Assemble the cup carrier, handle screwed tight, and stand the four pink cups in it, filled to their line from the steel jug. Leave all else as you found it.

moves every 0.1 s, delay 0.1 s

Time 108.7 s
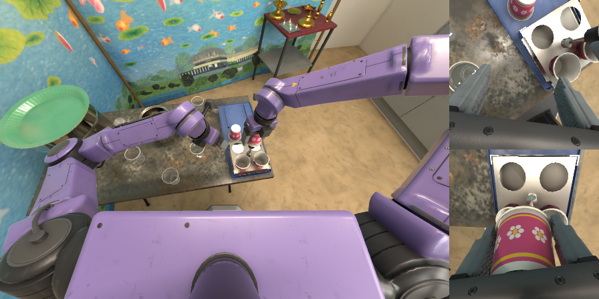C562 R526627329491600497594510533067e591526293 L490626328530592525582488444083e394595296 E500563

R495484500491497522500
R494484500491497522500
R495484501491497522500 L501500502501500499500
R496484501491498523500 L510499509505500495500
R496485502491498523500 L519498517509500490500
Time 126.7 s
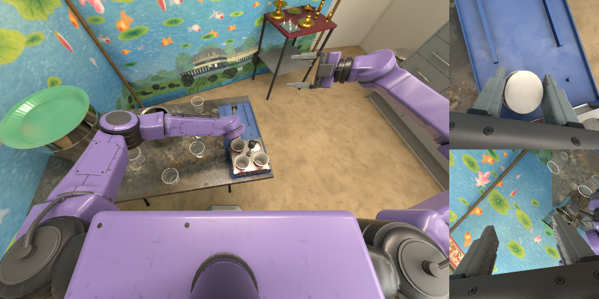C562 R554584372418534545499579439071e628567268 L513656365516582555596500472046e427586313 E500563

L499470501497496494500
L498471502494494488500
L497472502492492483500
L496472502490491481500
L497472502490490481500
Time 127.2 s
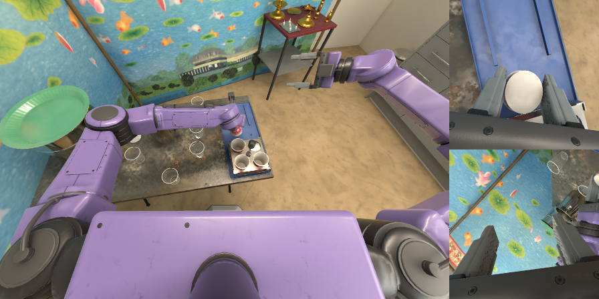C562 R554584372418534545499579439071e628567268 L513644365522583552597489477046e421582313 E500563

L498471502490490481500
L498471502490490481500
L498471503490490481500
L497471503490490481500e482510491
L497471503491490481500
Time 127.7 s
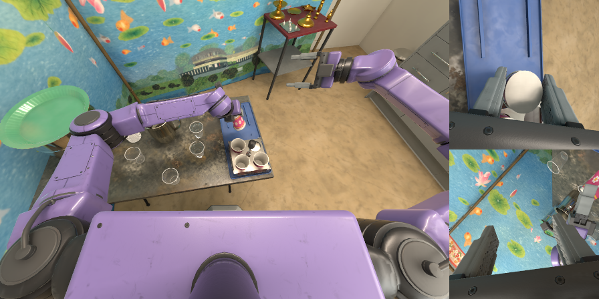C562 R554584372418534545499579439071e628567268 L512632366538581544592460495045e413584311 E500563

L497470503491491481500
L497470503491491481500
L497470503490491480500
L497470503490490480500
L497470503490490480500
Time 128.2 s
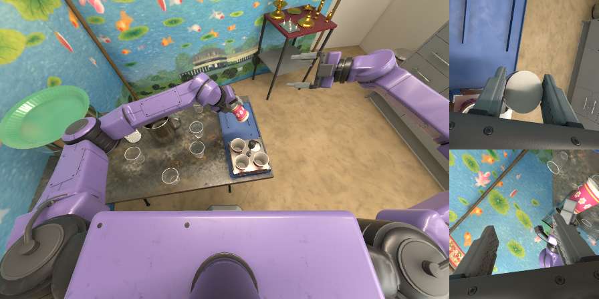C562 R554584372418534545499579439071e628567268 L511620367553575540577438513045e407587307 E500563

L497470503490490481500
L497470503490490481500
L497469504491490481500
L497469504491490481500
L497469504491491481500
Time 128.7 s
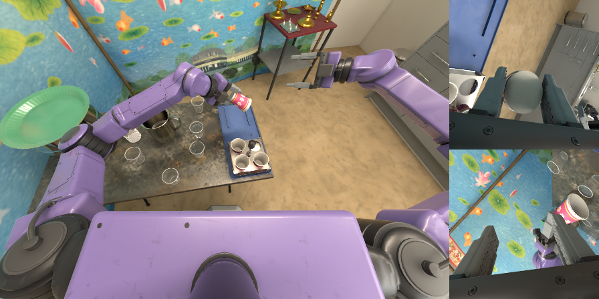C562 R554584372418534545499579439071e628567268 L509607368567563539554423533045e403591304 E500563

L496470504490491481500
L496469504490491481500
L496469504490490481500
L496469504491490481500
L497471504491491482500
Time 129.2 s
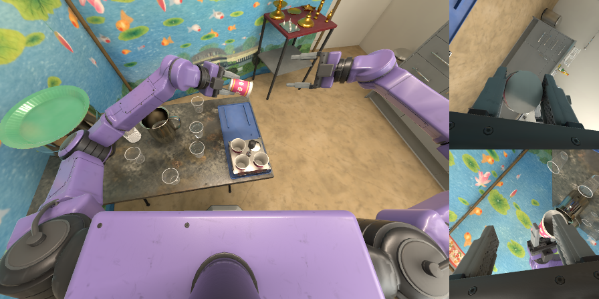C562 R554584372418534545499579439071e628567268 L508594370577549540526418550045e401594302 E500563

L497474504492492484500
L498480503494494487500e496502497
L498485502496495490500e496499498
L498491501
hold
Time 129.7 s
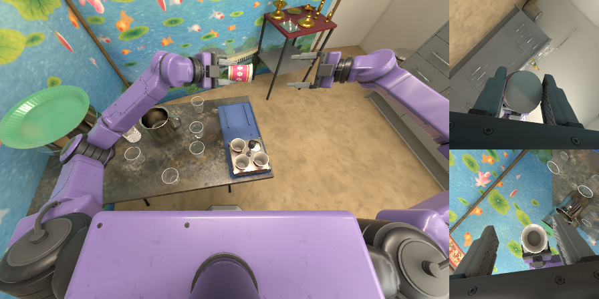C562 R554584372418534545499579439071e628567268 L507584372582537545502420561045e400596300 E500563

hold
L500500500
hold
hold
R481499499500500499500
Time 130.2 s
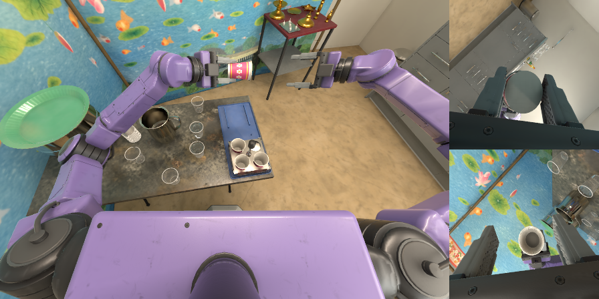C562 R554584372418534545499579439071e628567268 L506583372582535545500421561045e399596300 E500563

R462498499
R446498498
R442498499
R444497499
R448498498
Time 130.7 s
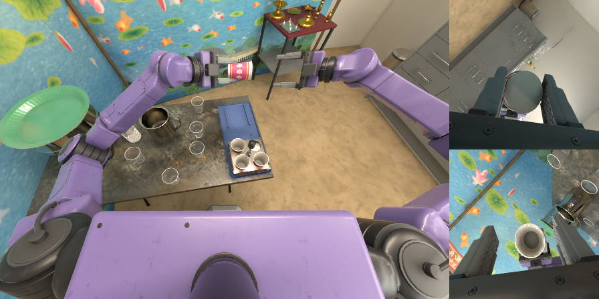C562 R540583372418535545500579439071e626566273 L506583372582535545500421561045e399596300 E500563

R455498498
R462499499
R468499499
R473500499
R479500499
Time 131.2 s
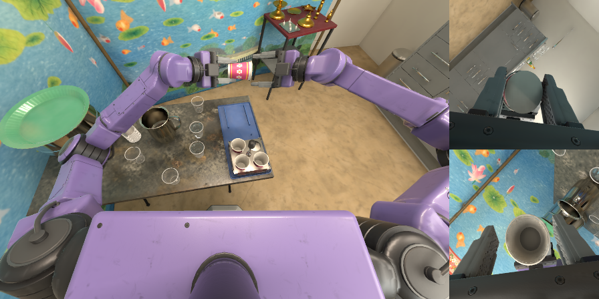C562 R522583371418535545500579439071e621562282 L506583372582535545500421561045e399596300 E500563

R485499500
hold
R496499500
R499500500
hold
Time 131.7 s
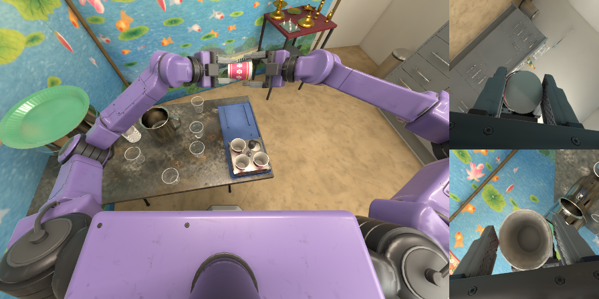C562 R516583371418535545500579439071e618560286 L506583372582535545500421561045e399596300 E500563

hold
R500500500500500500497
R500500500500500500496
hold
R500500500500500500497
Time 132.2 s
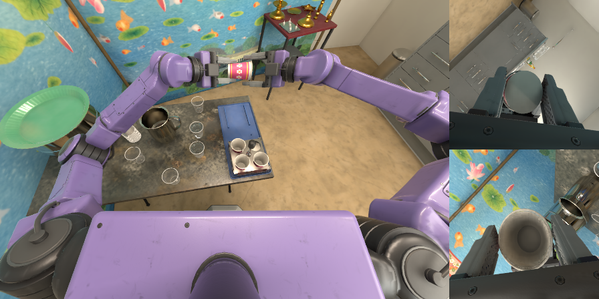C562 R516583371418535545500579439067e618560286 L506583372582535545500421561045e399596300 E500563

hold
R500500500500500500497
hold
R500499500500500500497
hold
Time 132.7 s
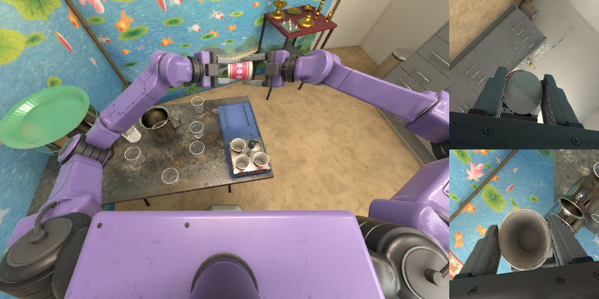C562 R516583371418535545500579439061e618560286 L506583372582535545500421561045e399596300 E500563

L500500500500500500508
hold
hold
hold
R500500499
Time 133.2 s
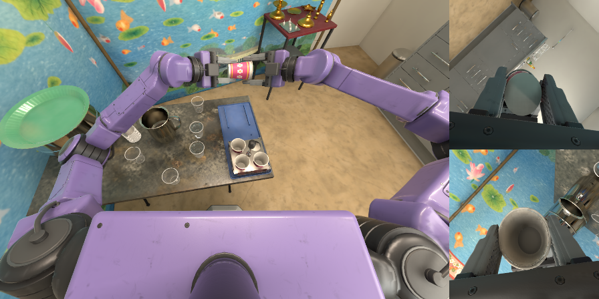C562 R516583371418535545500579439059e618560286 L506583372582535545500421561045e399596300 E500563

hold
hold
R500500500
hold
hold
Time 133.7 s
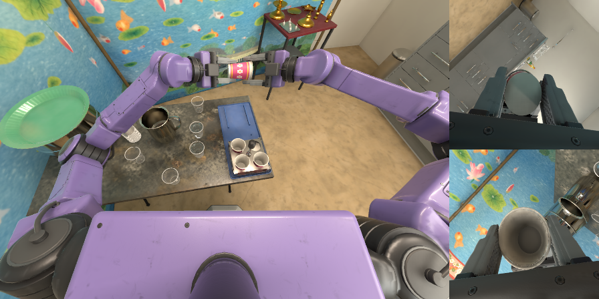C562 R516583371418535545500579439059e618560286 L506583372582535545500421561044e399596300 E500563

hold
L500500500500500500518
hold
hold
hold
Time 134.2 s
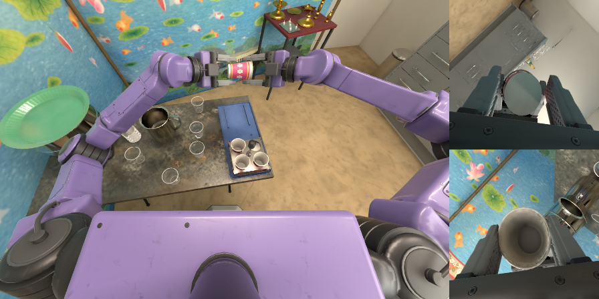C562 R516583371418535545500579439059e618560286 L506583372582535546500421561062e399596300 E500563

hold
hold
L494499499
L482499499e484491493
R504500500 L471500499e475489487
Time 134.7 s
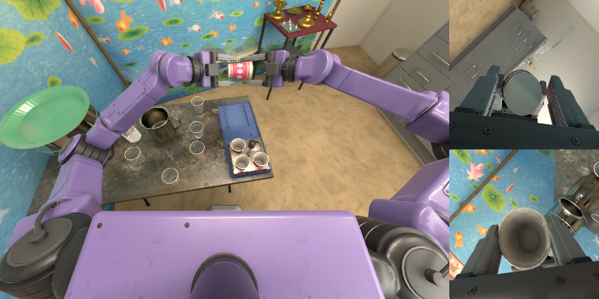C562 R516583371418535545500579439059e618560286 L506583372582535545500421561062e399596300 E500563

R510500500 L464500499e472487484
R517500500 L464501498502501503532e474487484
R522499500 L468502497505503509500
R520502498503497499500 L473505496508506515500
R514507495509492497500 L476506495510507519500
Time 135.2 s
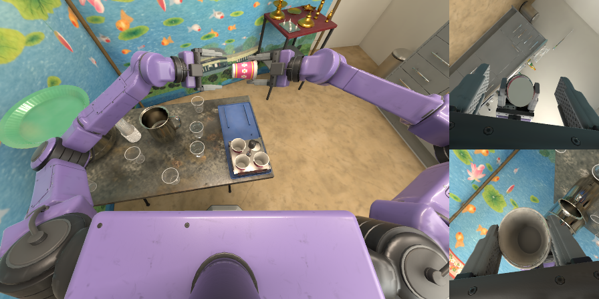C562 R520583371418535545500579439059e620562283 L493583371581537546503420559094e389590294 E500563

R506511492513487496500 L476507494511507520500
R503514491516484495500 L475506494511507520500
R502514490517483495500 L475507494511507520500
R502515490517483494500 L475506495511507520500
R503515490517483494500 L475506495512506521500
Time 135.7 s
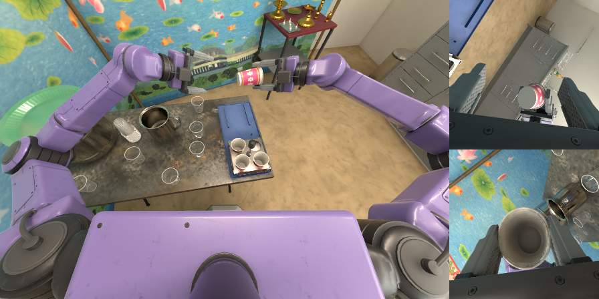C562 R524587369413533537513588454059e622568281 L483586369573551545531416545094e383583291 E500563

R503515490517483494500 L475506495511506521500
R503515490517483494500 L475505495511506520500
R502515489517483494500 L475505495511507520500
R503515489517483494500 L474505495511507520500
R503516489517483494500 L474505495511507520500
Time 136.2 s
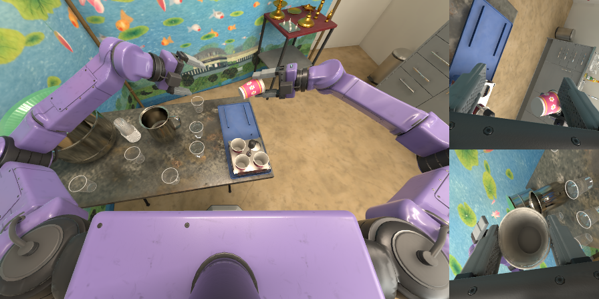C562 R525593364409533523529594481059e622572282 L473588367561563548558423527094e379577287 E500563

R503515490517483495500 L474505496511507520500
R503515490517483495500 L475505496511506520500
R503515490517483495500 L474505496511506520500
R504516490517483494500 L474504496512506520500
R504516490517483494500 L474504495511507520500
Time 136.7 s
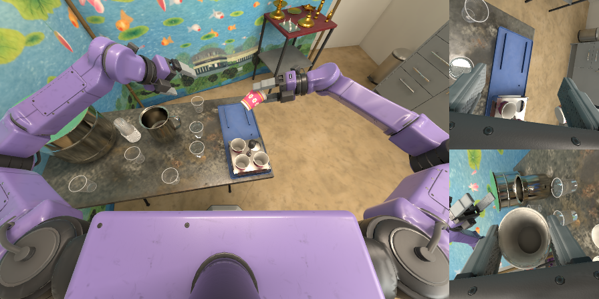C562 R526599360407537509538592512059e620575283 L462590365547570554579440510094e375573282 E500563

R504516490517483494500 L474503496511507520500
R504516489517483494500 L475504496511507520500
R504517490517483494500 L475503496512506520500
R504517490517483494500 L475504496511506520500
R504516490517483494500 L475503495511506520500
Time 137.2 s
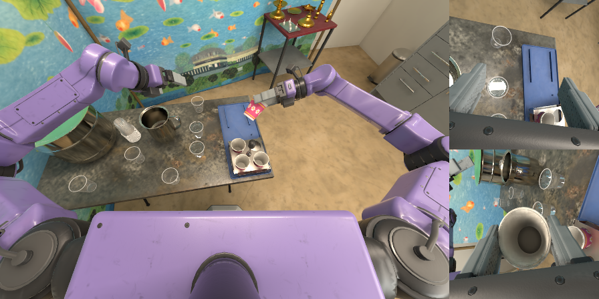C562 R528606356410544497538582543059e619576285 L451592364532572562593465493094e372570276 E500563

R505516491517483494500 L475503496511506520500
R505516491517483494500 L477502497510506518500
R505517491516483494500 L481502497508505515500
R505517491516483494500 L486501498506504511500
R505516491517483494500 L491501498504502508500
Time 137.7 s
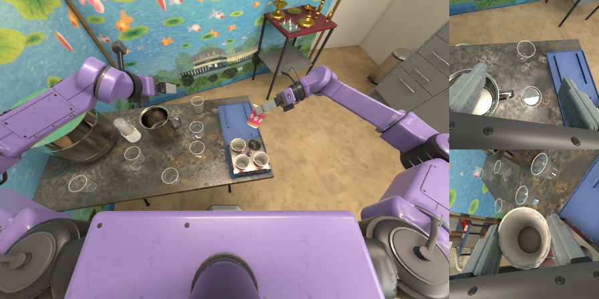C562 R530613352416553488530565570059e618576287 L442593362519568571598493481094e369569269 E500563

R505516491517483494500
R505516491517483494500
R505517491517484494500
R505517492517484494500
R505517492517484494500
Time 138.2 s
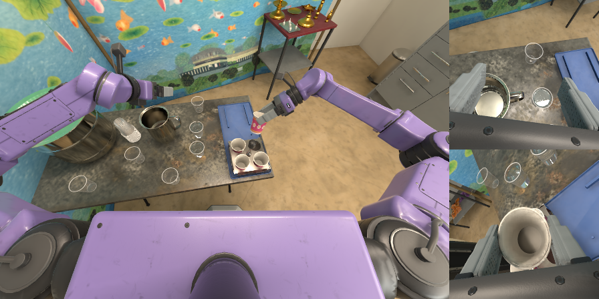C562 R532620348425563482516543589059e617575287 L439593362515567573598500480094e368569268 E500563

R505518492517483494500
R505519492517483494500
R504523492517483494500
R502527491516483494500
R500533490515484494500
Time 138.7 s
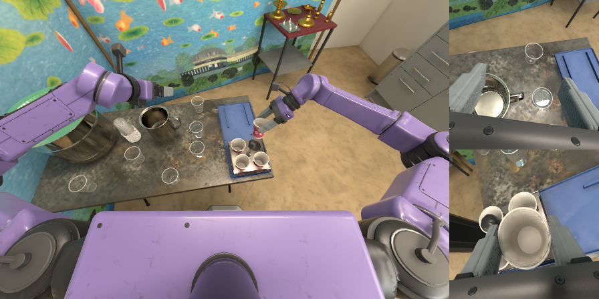C562 R534627345435574483496519598059e618575287 L439593362515567573598500480094e368569268 E500563

R497537489513486495500
R495537490511489496500
R495531491508492498500
R496521494505495498500
R498511497503498499500
